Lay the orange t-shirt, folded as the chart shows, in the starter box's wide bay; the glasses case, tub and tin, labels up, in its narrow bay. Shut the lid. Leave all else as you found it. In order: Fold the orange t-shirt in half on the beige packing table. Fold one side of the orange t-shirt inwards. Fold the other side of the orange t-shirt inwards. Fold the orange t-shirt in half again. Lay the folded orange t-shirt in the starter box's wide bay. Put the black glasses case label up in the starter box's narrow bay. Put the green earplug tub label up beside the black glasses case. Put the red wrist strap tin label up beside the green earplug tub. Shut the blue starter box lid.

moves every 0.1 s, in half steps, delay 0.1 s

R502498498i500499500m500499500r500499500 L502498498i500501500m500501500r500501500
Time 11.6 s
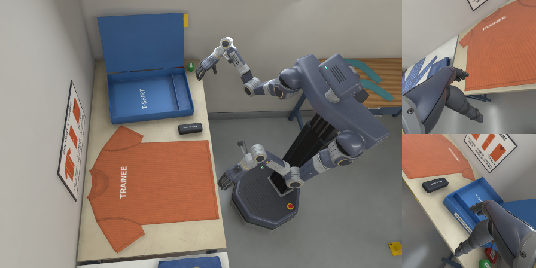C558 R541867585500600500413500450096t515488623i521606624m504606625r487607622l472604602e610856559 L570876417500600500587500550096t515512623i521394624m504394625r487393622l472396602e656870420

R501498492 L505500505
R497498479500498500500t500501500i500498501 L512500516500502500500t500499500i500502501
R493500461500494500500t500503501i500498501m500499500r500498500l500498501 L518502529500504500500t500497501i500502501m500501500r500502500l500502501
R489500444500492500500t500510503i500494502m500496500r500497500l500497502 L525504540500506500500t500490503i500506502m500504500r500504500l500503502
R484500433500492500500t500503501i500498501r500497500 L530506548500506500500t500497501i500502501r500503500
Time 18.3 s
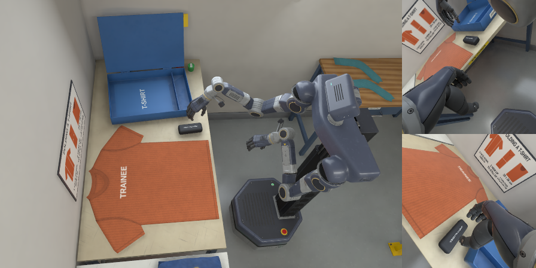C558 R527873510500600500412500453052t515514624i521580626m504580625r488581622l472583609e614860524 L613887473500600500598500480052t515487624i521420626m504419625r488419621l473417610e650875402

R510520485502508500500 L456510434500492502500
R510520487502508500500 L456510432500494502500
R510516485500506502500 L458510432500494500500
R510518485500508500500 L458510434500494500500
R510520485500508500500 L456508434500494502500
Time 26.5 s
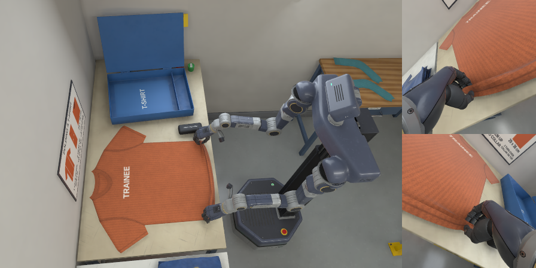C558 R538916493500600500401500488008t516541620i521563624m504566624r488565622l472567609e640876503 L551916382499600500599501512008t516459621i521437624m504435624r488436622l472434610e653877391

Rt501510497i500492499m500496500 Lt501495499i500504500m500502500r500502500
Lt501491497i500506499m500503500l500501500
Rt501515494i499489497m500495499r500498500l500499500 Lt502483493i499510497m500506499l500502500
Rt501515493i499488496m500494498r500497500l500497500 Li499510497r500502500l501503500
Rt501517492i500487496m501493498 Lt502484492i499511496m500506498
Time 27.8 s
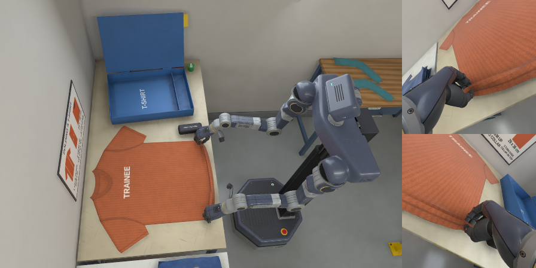C558 R538916493500600500401500488003t517543621i522561625m504561625r488558622l472560609e640876503 L551916382499600500599501512001t516456621i520440625m504441624r488443622l473441610e653877391

Rt501521490i498484494r500499500l501499500 Lm500507497
Rl500499500 Lr500501500l500501500
Rl500499500
Li500515494
R502498500 L502498498
R500490500i500483494 L500490498
R496476499m501492497r500499500 L498476498
R492460497 L496460499
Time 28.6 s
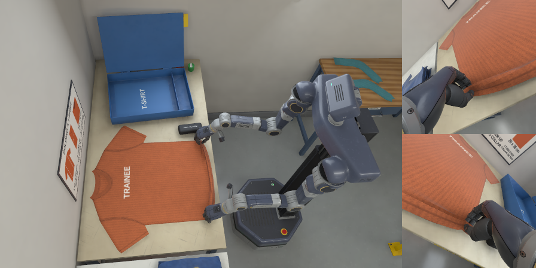C558 R538915493500600500401500488002t517544621i520562625m504561625r488556622l473558609e640876503 L551915382500600500599500512000t516456621i520440625m504441624r488444622l472442610e653877391

R493450495500500502500l500499500 L496450497
R493444495499500504500m500492497 L496444497499500504500
R495444495499500506500 L496444497499500506500
R494442497499500508500e490496513 L497444496499500508500
R497442496499500510500i499482494 L497442496499500510500
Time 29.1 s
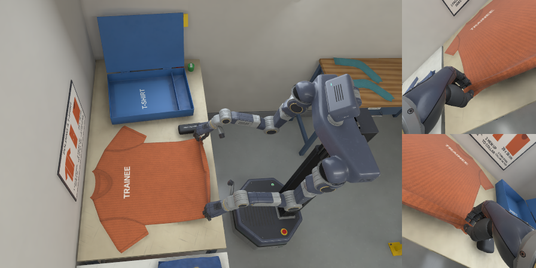C558 R535902492497600500401497488002t517544622i521561625m504560625r488556622l472557609e636875505 L549902381497600499599503512000t516456621i520440625m504441624r488444622l472442610e650876391

R497444496499500510500t502521490 L497442496499500510500
R497444494499500510500t502522489r500499500 L497442496499500510500
R495442495499500510500i499482493m501491497l500499500 L497444494499500510500
R497442494499500510500 L497444494501500510500
R497442494499500510500r500499500 L497442494501500510500
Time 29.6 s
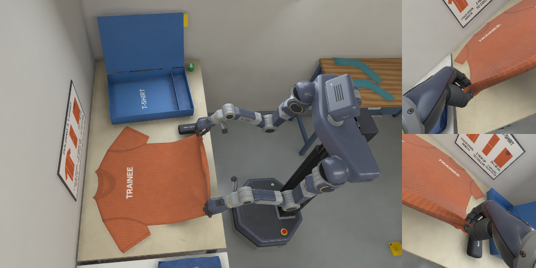C558 R534887491488599499401488488002t517544622i521561626m504560625r488555622l472557609e633874507 L547887380488599498599512512000t516456621i520440625m504441624r488444622l472442610e647876390

R499444494499500510500t502523489i499481493l500499500 L499442494499500510500
R499444496499500510500 L499444494499500510500t502480490
R499444494499500510500 L499446494499500510500
R499446494499500510500m500490496r500499500 L499448492499500508500
R501456494499500508500t502523488 L499454492499500508500i500516494
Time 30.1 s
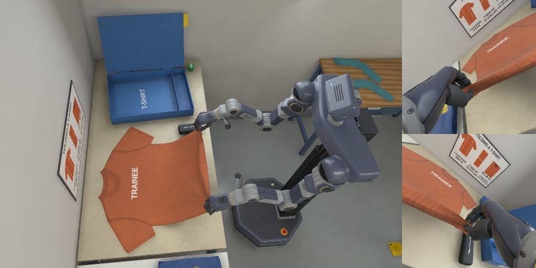C558 R532872489479598497403479489001t517544622i520561626m504560626r488554622l472556609e629873508 L546872378479598498597521512000t516455621i520439625m504441624r488444622l472442610e643875390

R503466496499500506500i500480492l500499500 L499466494499500506500
R502478498 L501478496499500504500
Lt502480490
hold
hold
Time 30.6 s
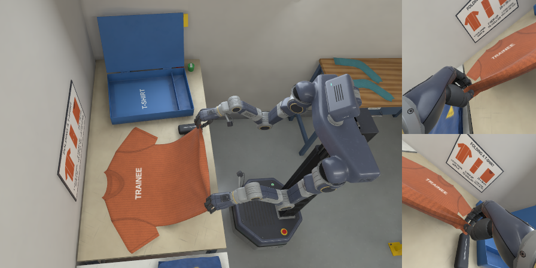C558 R532864488475597497404474489001t517544622i521561626m503560626r488553622l472555609e626872509 L545864377474597497596526512000t517455621i521439625m504441624r488444622l472442610e639874390

hold
hold
L502498500
R502498498
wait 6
R502490498501500504500 L502490498500500502500
R501478496 L501480496499500504500
R501466492499500506500 L501466492499500506500
R501458492499500508500e482490512 L501458490499500508500
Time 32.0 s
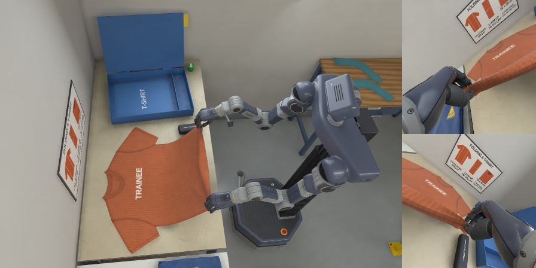C558 R531862488473596497404473489001t517544622i521561626m503560626r488553622l472555609e626871509 L545862377473596497596527511000t517455621i521439625m504441624r488444622l472442610e638873390

R501452490499500510500 L501452490499500510500
R499446490499500510500 L499448490499500510500
R499446490499500510500 L499446490499500510500
R501446490499500510500 L502444488499500510500
R501446490499500510500 L502446488499500510500e469486502
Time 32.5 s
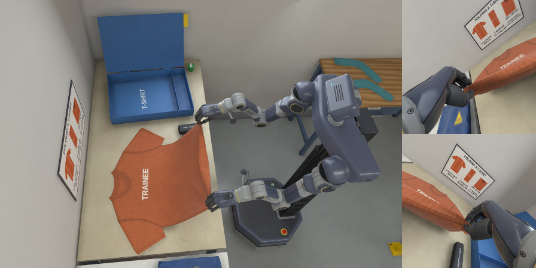C558 R531849485465594496407465489001t517544622i521561626m503560626r488553622l472555609e620868512 L544849374465594496593535511000t517455621i521439625m504441624r488444622l472442610e632871389

R501446490499500510500 L501446490499500510500
R501446492499500510500 L503446494499500510500
R503446492499500510500 L503446492499500510500
R503446492498500512500 L503446492501500510500
R503446494498500512500 L503446494501500510500
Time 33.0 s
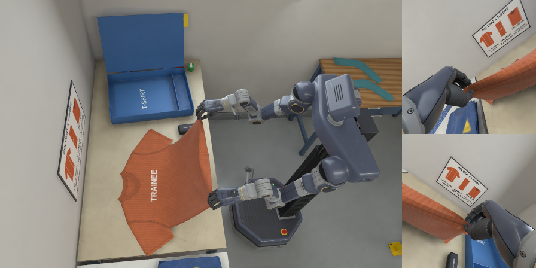C558 R530835483457590495411456490001t517545622i521561626m503560626r488553622l472555609e612864513 L544834372457590494589544510000t517455621i521439625m504441624r488444622l472442610e624867388

R504446497499500510500 L503446494499500510500
R504444497499500508500 L504446497499500510500
R504444497499500508500e466470512 L504446497499500510500
R504446497499500508500 L504446497499500508500
R504446497501500508500 L504444497499500508500
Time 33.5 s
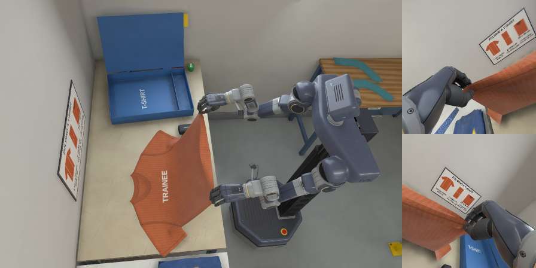C558 R530820482449586494415448490001t517545622i521561626m503560626r488553622l472555609e604858514 L543820370449586494585552510000t517455621i521439625m504441624r488444622l472442610e616861387

R505446495499500508500 L504446497499500508500
R504446497499500508500 L504446497499500506500
R504446499499500508500 L504446497499500506500r500501500l500501500
R504444497499500508500 L504446497499500508500
R506444497499500506500 L506444497499500508500
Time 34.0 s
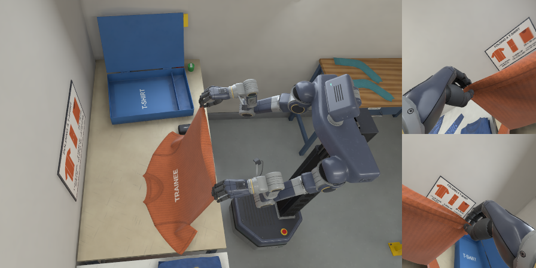C558 R530805481443582493419442491001t517545622i521562626m503560626r488553622l472555609e596849515 L544805369443582493582557510000t517455621i521439625m504441624r488445622l472443610e607852385

R506444497499500506500 L506444497499500508500
R506446499499500508500 L506446497499500508500
R506446499499500508500 L506446499501500508500
R506446499499500508500 L506446499501500508500
R506448499499500508500e483462506 L506448499499500508500m501508497
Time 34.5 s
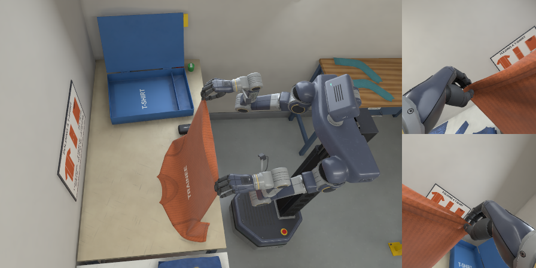C558 R531791480438578493423437491001t517545622i521562626m503560626r488553622l472555609e589839515 L544790369438578493577563509000t517455621i521439625m504441625r488445622l472443610e599842383

R506452499501500508500 L506454499499500506500
R506462501 L506464501499500504500i499517494
R506474501499500504500 L506474501499500504500
R504486501 L504484501
Lt502480490i498518493
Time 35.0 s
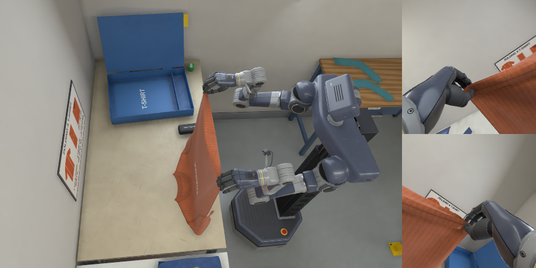C558 R532780480434574493426433491000t517545622i521562626m503560626r488553622l472555609e585830515 L545780369434575492574567509000t517455621i522439626m504441625r488445622l472443610e595834382

hold
hold
Lt502480490
hold
hold
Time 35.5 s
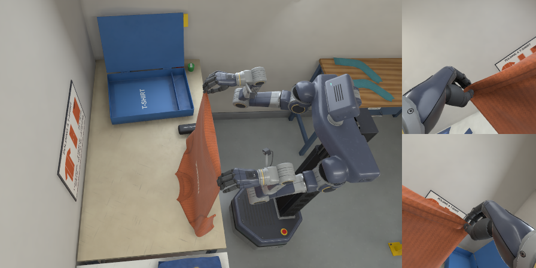C558 R531779480433574492426433491000t517545622i521562626m503560626r488553622l472555609e585830515 L545779369434574492574567509000t516455621i520439625m504441625r488445622l472443610e595833382

hold
hold
hold
hold
hold
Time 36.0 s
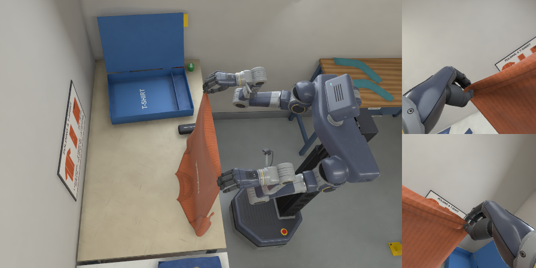C558 R531779480433574492426433491000t517545622i521562626m503560626r488553622l472555609e585830515 L545779369434574492574567509000t516455621i520439625m504441625r488445622l472443610e595834382

hold
hold
hold
hold
hold
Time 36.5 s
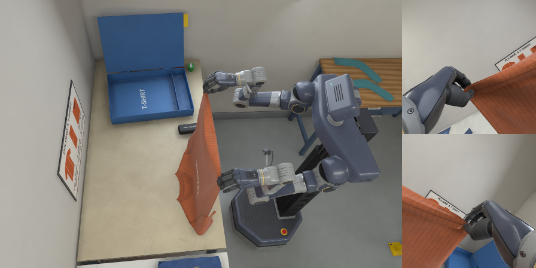C558 R531779480433574492426433491000t517545622i521562626m503560626r488553622l472555609e585830515 L545779369434574492574567509000t516455621i520439625m504441625r488445622l472443610e595834382

hold
hold
hold
hold
hold
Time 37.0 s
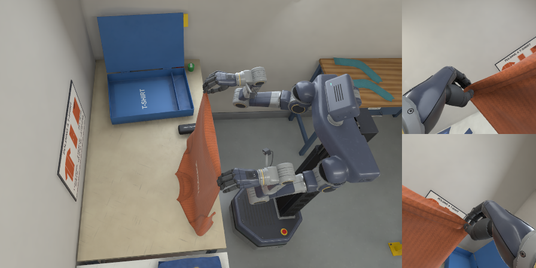C558 R531779480433574492426433491000t517545622i521562626m503560626r488553622l472555609e585830515 L545779369434574492574567509000t516455621i520439625m504441625r488445622l472443610e595834382

hold
hold
hold
hold
hold
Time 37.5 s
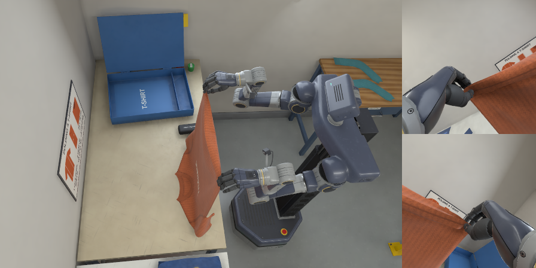C558 R531779480433574492426433491000t517545622i521562626m503560626r488553622l472555609e585830515 L545779369434574492574567509000t516455621i520439625m504441625r488445622l472443610e595834382

hold
hold
hold
hold
hold
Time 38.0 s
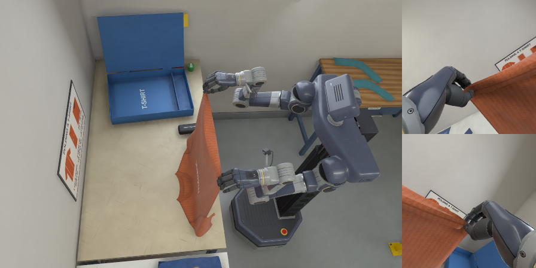C558 R531779480433574492426433491000t517545622i521562626m503560626r488553622l472555609e585830515 L545779369434574492574567509000t516455621i520439625m504441625r488445622l472443610e595834382

hold
hold
hold
hold
hold
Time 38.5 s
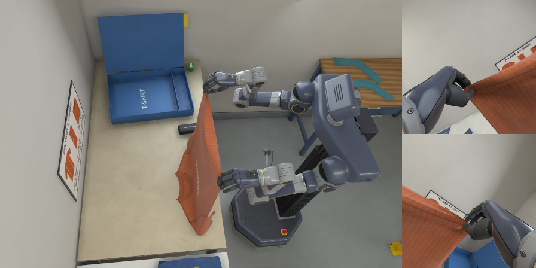C558 R531779480433574492426433491000t517545622i521562626m503560626r488553622l472555609e585830515 L545779369434574492574567509000t516455621i520439625m504441625r488445622l472443610e595834382

hold
hold
hold
hold
hold
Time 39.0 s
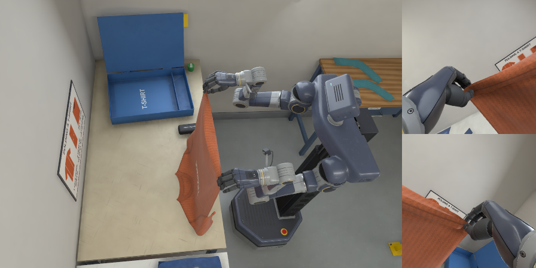C558 R531779480433574492426433491000t517545622i521562626m503560626r488553622l472555609e585830515 L545779369434574492574567509000t516455621i520439625m504441625r488445622l472443610e595834382

hold
R506490501 L506492499
R508482499500500502500 L508482499500500502500
R510472499 L510472499
R514466500499500504500 L514466500500500502500
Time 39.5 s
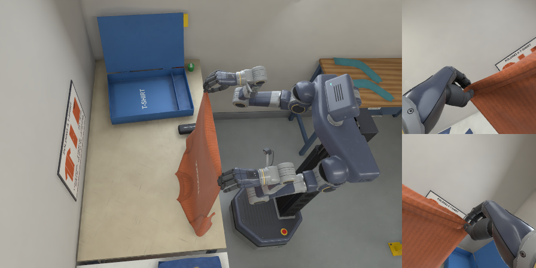C558 R532777480433574492427433491000t517545622i521562626m503560626r488553622l472555609e584829515 L545777369433574492573567509000t516455621i520439625m504441625r488445622l472443610e594832381

R518462500 L518462500499500504500
R520460501499500504500 L520460501499500504500
R522460501499500504500 L522462501499500504500
R524464501499500504500 L524464501499500504500
R526466501499500504500 L526466501499500504500
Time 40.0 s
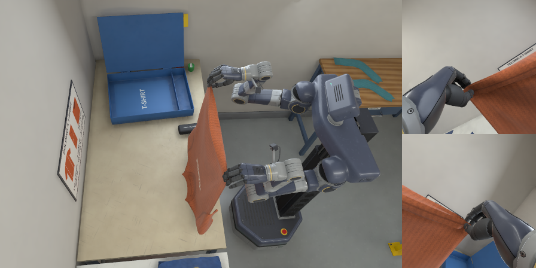C558 R536768480431572492429431492000t517545622i521562626m503560626r488553622l472555609e581820515 L549768369431572492572569508000t516455621i520439625m504441625r488445622l472443610e591823380

R526468501499500504500 L526468501499500504500
R526470501 L526472501499500504500
R528474502499500504500 L528474502499500504500
R530476502 L530476502499500504500
R532478504499500504500 L532478504499500504500
